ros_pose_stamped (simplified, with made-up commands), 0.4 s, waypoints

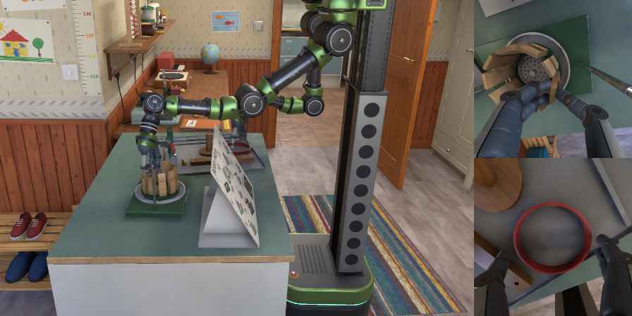R 439 -95 48, 0 0 -100, -34 -94 0, 126, tips 0 -75 145, 12 74 147, -12 74 147. L 740 441 137, -3 -7 -100, 29 96 -8, 3, tips 0 10 144, 12 -10 146, -12 -10 146. Base. Camera 416 1827 790, 1 -92 -39, -100 -2 2
right_pose: {position: {x: 0.4395, y: -0.0946, z: 0.0479}, orientation: {x: -0.985, y: 0.173, z: -0.001, w: 0.000}}
right_gripper: {position: 0.1261}
right_thumb: {thumb_x: 0.0000, thumb_y: -0.0753, thumb_z: 0.1450}
right_index: {index_x: 0.0115, index_y: 0.0737, index_z: 0.1465}
right_middle: {middle_x: -0.0115, middle_y: 0.0741, middle_z: 0.1466}
left_pose: {position: {x: 0.7398, y: 0.4407, z: 0.1373}, orientation: {x: -0.145, y: -0.989, z: 0.037, w: 0.010}}
left_gripper: {position: 0.0026}
left_thumb: {thumb_x: 0.0000, thumb_y: 0.0100, thumb_z: 0.1444}
left_index: {index_x: 0.0115, index_y: -0.0096, index_z: 0.1460}
left_middle: {middle_x: -0.0115, middle_y: -0.0099, middle_z: 0.1460}
base: {forward: 0.0000, left: 0.0000, turn_left: 0.000}

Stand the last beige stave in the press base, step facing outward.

right_pose: {position: {x: 0.4393, y: -0.0946, z: 0.0480}, orientation: {x: -0.985, y: 0.173, z: -0.001, w: 0.000}}
right_gripper: {position: 0.1260}
right_thumb: {thumb_x: 0.0000, thumb_y: -0.0759, thumb_z: 0.1454}
right_index: {index_x: 0.0115, index_y: 0.0738, index_z: 0.1466}
right_middle: {middle_x: -0.0115, middle_y: 0.0740, middle_z: 0.1467}
left_pose: {position: {x: 0.7402, y: 0.4407, z: 0.1255}, orientation: {x: -0.145, y: -0.989, z: 0.036, w: 0.011}}
left_gripper: {position: 0.0000}
left_thumb: {thumb_x: 0.0000, thumb_y: -0.0141, thumb_z: 0.1314}
left_index: {index_x: 0.0115, index_y: 0.0114, index_z: 0.1360}
left_middle: {middle_x: -0.0115, middle_y: 0.0120, middle_z: 0.1350}
